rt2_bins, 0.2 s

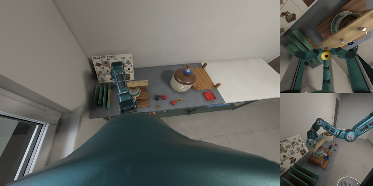R 606 118 253, 0 1 -100, -90 -43 0, 25, tips 0 -20 152, 17 10 152, -19 11 152. Base. Camera 96 -8 913, 49 -6 -87, -11 -99 0

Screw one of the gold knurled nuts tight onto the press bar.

0 128 128 127 127 128 171 208 128 125 129 131 130 129 125 130 129 128 128 128
